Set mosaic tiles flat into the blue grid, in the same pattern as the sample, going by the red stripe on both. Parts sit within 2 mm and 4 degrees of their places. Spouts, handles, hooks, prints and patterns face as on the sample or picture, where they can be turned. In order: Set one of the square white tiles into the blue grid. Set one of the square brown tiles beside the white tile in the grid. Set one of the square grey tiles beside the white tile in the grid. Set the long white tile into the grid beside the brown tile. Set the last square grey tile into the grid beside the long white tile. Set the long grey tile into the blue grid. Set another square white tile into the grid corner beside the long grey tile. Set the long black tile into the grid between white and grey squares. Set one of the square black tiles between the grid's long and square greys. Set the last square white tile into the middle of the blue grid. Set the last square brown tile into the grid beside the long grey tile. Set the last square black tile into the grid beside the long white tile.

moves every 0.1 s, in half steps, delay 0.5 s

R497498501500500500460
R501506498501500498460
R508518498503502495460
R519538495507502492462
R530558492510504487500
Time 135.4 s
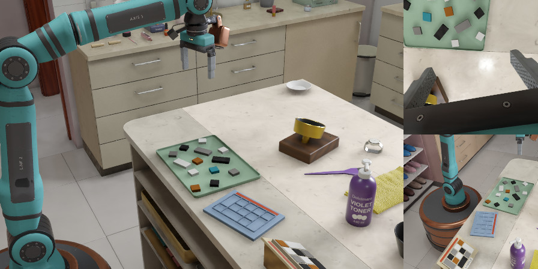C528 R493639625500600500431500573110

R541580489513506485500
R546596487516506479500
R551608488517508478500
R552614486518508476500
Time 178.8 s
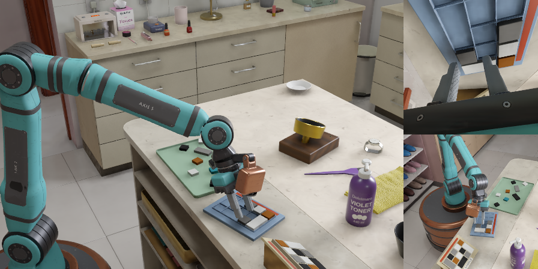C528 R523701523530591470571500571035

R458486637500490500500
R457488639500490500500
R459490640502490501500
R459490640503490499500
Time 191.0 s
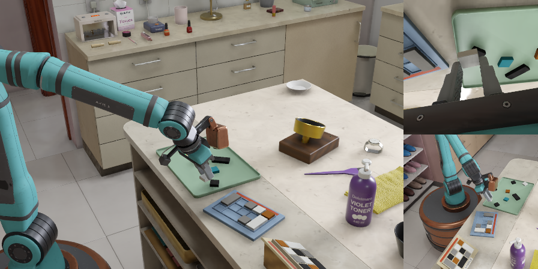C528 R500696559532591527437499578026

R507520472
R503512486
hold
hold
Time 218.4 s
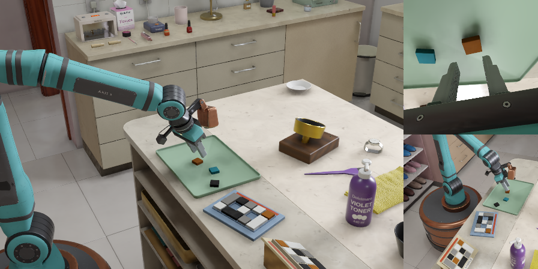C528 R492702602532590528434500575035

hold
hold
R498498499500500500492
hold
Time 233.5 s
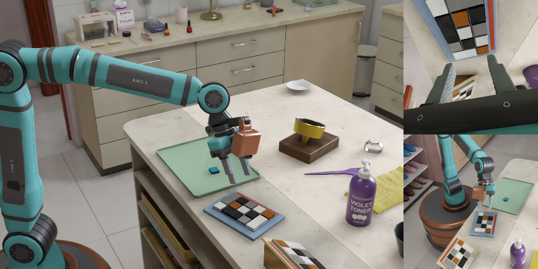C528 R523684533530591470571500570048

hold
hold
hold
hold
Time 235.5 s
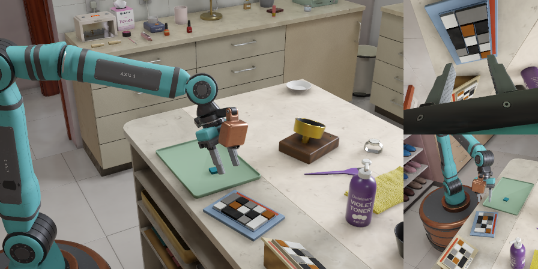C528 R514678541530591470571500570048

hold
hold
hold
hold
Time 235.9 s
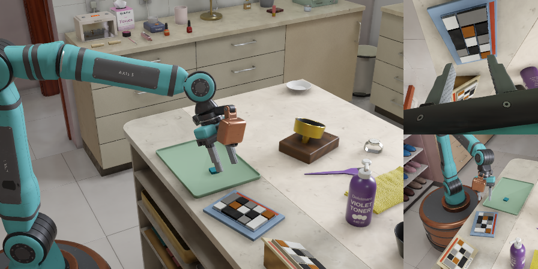C528 R513677542530591470571500570048

hold
hold
hold
hold
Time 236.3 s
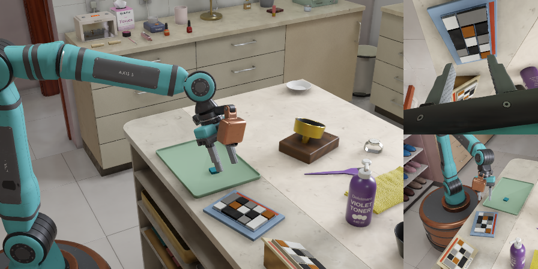C528 R513677542530591470571500570048

hold
hold
hold
hold
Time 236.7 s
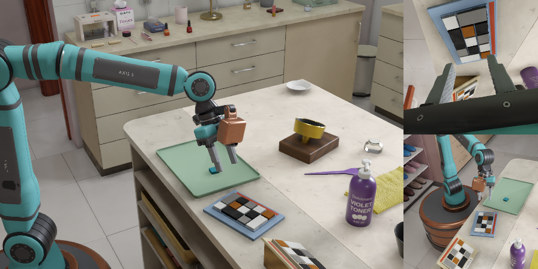C528 R513677542530591470571500570048

done
